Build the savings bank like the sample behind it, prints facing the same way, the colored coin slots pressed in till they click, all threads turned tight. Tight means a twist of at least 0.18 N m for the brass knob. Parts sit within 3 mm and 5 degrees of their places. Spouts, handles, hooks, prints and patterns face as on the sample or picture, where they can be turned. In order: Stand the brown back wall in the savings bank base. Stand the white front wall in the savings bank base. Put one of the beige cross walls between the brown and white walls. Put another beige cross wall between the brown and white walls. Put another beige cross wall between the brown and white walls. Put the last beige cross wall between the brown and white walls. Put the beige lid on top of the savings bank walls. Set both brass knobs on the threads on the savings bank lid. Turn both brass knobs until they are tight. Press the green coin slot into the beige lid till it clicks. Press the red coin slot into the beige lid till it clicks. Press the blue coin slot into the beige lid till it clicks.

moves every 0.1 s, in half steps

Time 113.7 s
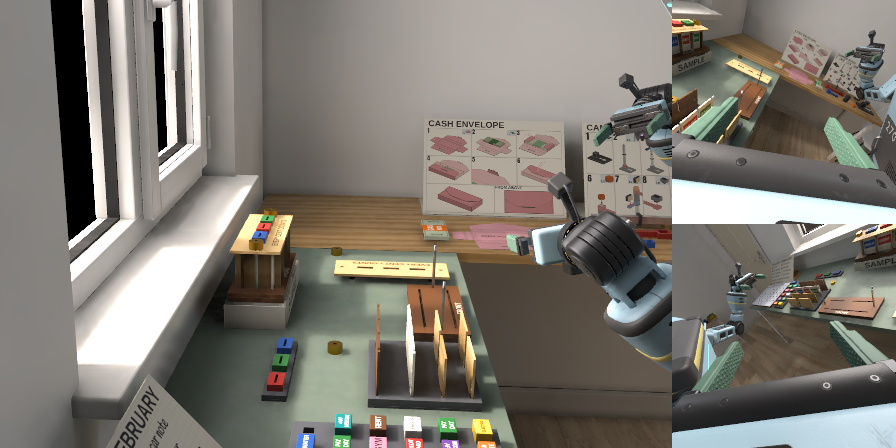C516 R651576672439525425433534566110e733619727 L579590540497521598598481507110e639629482

L500500500500500500460
R489508504504498499500 L497504504496502501460
R470522514509496497500 L497512510490504502460
R448538523515494494500 L493522517483508506460
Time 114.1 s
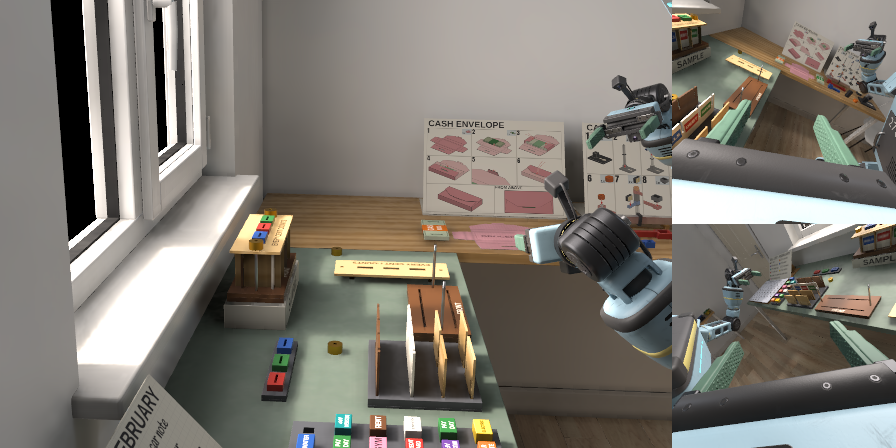C516 R648578673441528425432532566110e733617728 L578591541498525597598483506080e638628482

R431552530521494493500 L490528525477510507460
R431552532521494493500 L490528525475510506460
R444542526519494495500 L493524519479510507473
R454534523517496494500 L494520515481508505500
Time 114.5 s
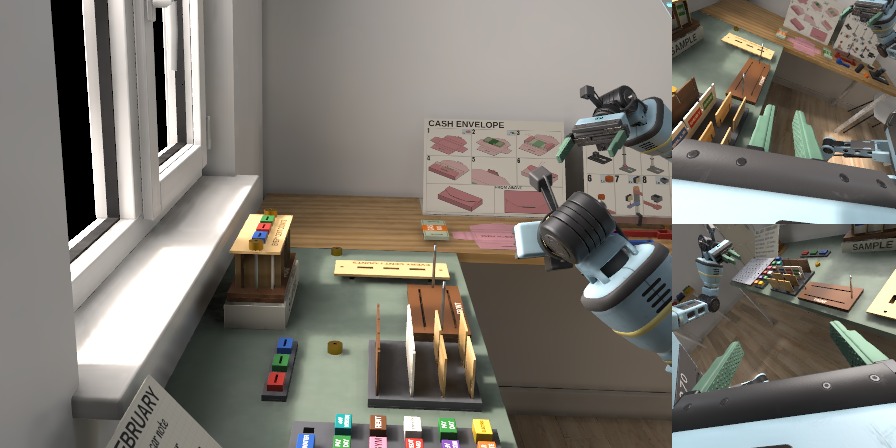C516 R634589680447544427429525566110e730603734 L576597546504542591599489500024e633624483

R460530522517496494500e470468510 L494520515483506506500
R467528521519494493500e449504503 L491522519481508507500
R469528518524492491500 L489528523477510507500
R471530518528490490500 L488530525473512506500
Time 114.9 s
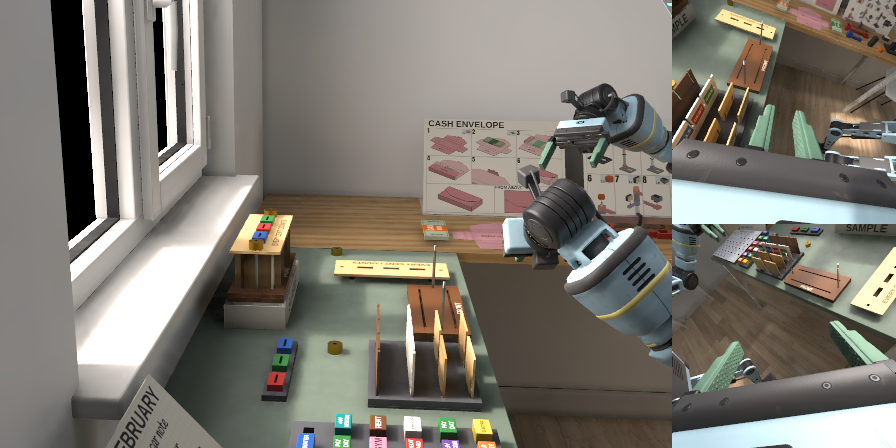C516 R626596684454558432427519566110e720600735 L574603550508556582600493495024e629620486

R471530518532490489500 L490530527471512508500e472468510
R469530520532490489500 L488532527470512510500e475462504
R467528519532488489500e429496489 L486534524470512510500e475462506
R467528519532488489500e435488490 L486532526470512510500e474462512
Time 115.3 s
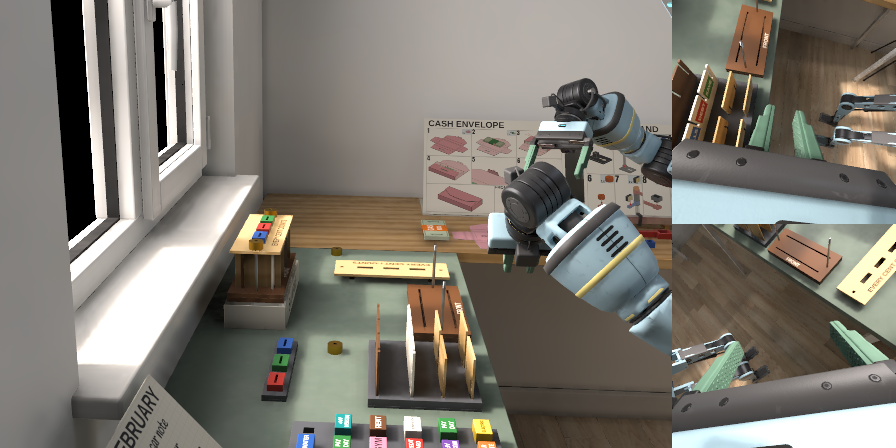C516 R619602688466576445422510562110e704601733 L572610556511574566599497487024e623612488

R468530522534488489500 L488532527470512510500e473464518
R468530522534488489500 L488530525471514508500e474470526
R468528522532490489500 L486530524471512508500e473474532
R473524518528492490500 L487526520476510509500e478476525
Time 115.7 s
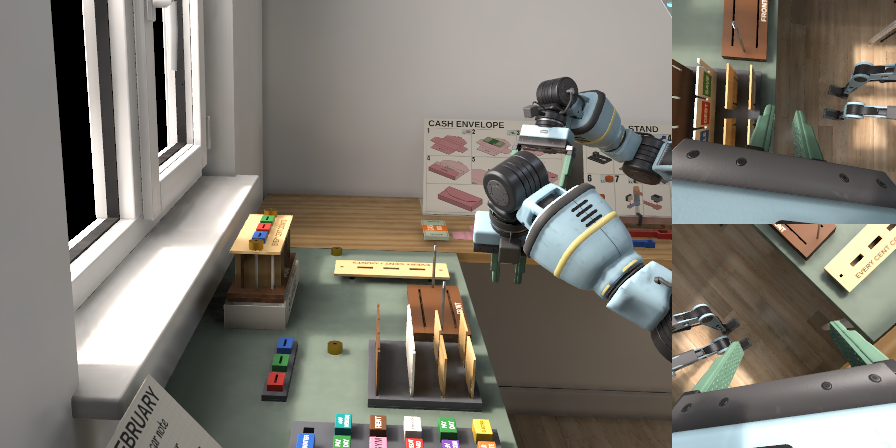C516 R613608692476589461418503557110e691599730 L569616561512586550598499479024e617606493

R480516513521492493500 L492520515483508506500e485480516
R489508508513496496500e484486496 L497510510489504504500e490486511
L499504504
hold
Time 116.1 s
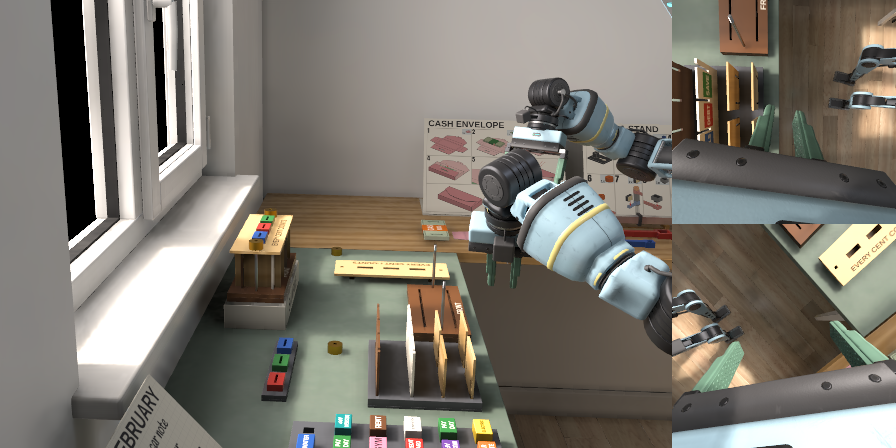C516 R610610694481593470416500554110e686597728 L568619563510590541597500475024e615603496

L500500498500500500500
hold
B503499501
B512496505
B523492510
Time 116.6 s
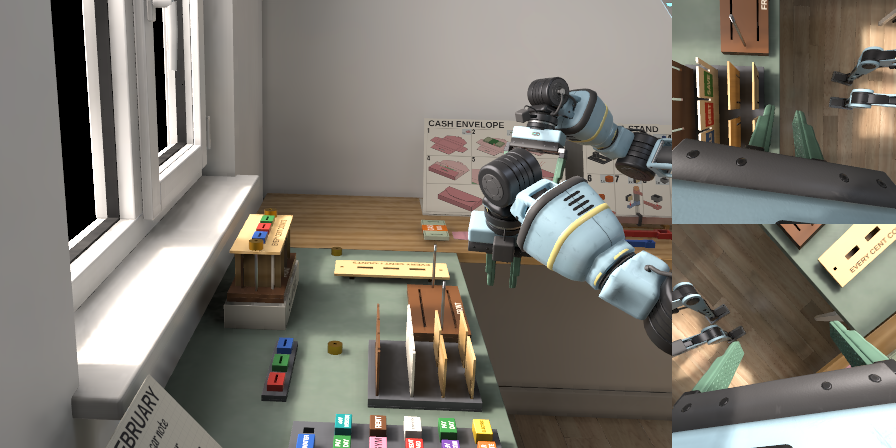C516 R609609694480593470416500554110e684597729 L567619563510590541597501475024e614603496

B534487514
B544484518
B552482521
B557480523
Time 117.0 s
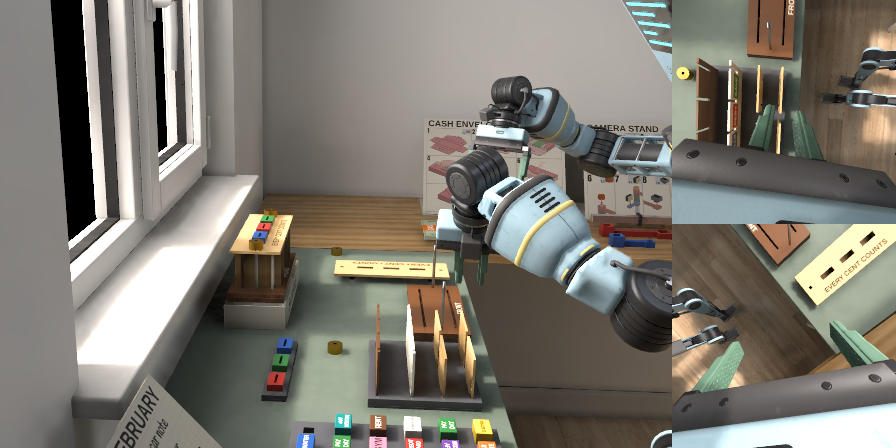C516 R587610699482593469413500550110e661597738 L552619566508590542598500481024e603603501

B561479525
R498502500500498500500 B561479525
B559479524
B556480523
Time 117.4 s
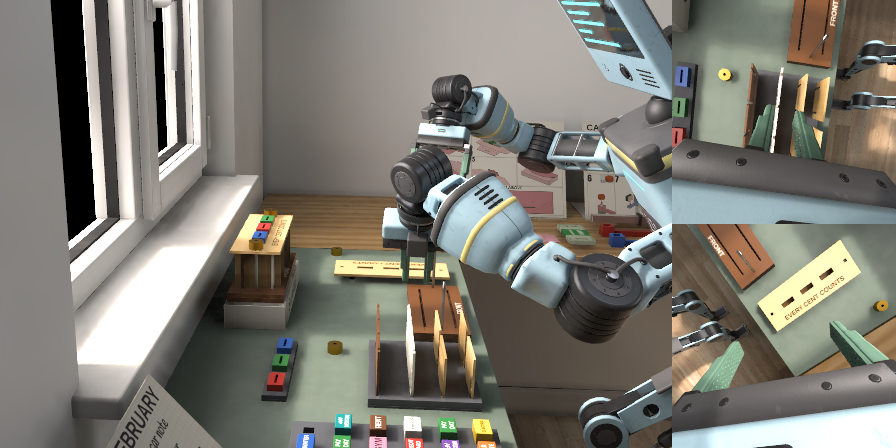C516 R555610704485593467409500542110e626597748 L530619568505590542599500488024e586603508

B550483521
L500500500 B542485518
B533488513
B522492509
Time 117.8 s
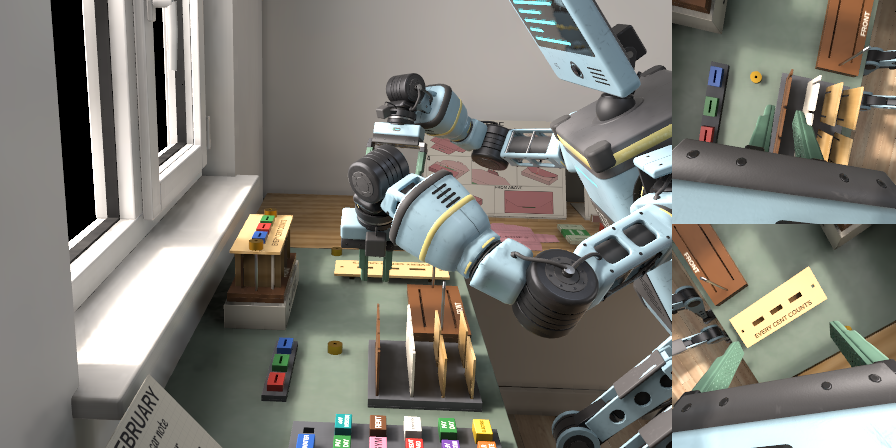C516 R532610706487593467407500537110e600597754 L515619569503590542600500493024e574603512

B510497504
hold
hold
hold
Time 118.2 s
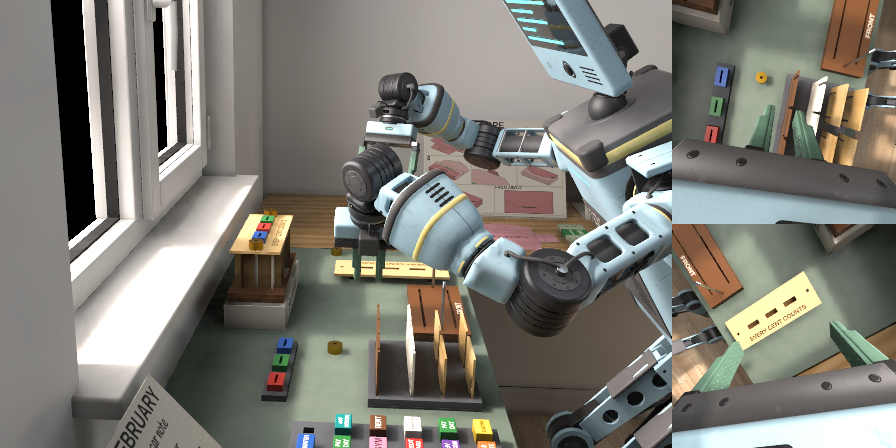C516 R529610705487593467407500536110e597597754 L513619569502590543600500494024e572603512

hold
hold
hold
hold
